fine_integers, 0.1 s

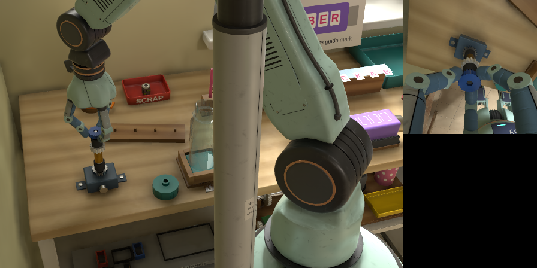R 416 187 155, 0 0 -100, -46 -89 0, 23, tips 0 -20 146, 17 8 146, -17 12 146. Base. Camera -378 503 889, 60 -45 -66, -56 -83 5
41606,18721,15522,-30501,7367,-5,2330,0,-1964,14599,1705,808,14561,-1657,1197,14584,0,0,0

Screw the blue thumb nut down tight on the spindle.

41594,18713,15541,-30074,8954,-8,836,0,-850,14090,3,807,13862,-822,-351,13882,5,-11,-3
